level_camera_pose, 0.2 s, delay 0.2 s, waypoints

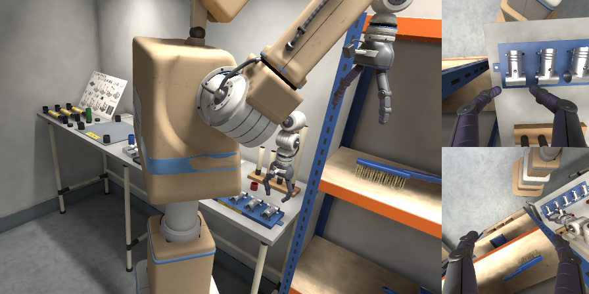R 339 138 640, 0 100 0, -34 0 94, 126, tips 0 -74 146, 0 74 147. L 278 576 928, 0 100 0, -80 0 60, 48, tips 0 33 146, 0 -32 147. Base. Camera 670, 4 39 92, 99 -10 0
R585535410500600500466500594126t500500500i500500500 L569644482500600500420500560048t500500500i500500500 B500500500

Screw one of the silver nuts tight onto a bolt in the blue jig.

L569643482500600500420500560049
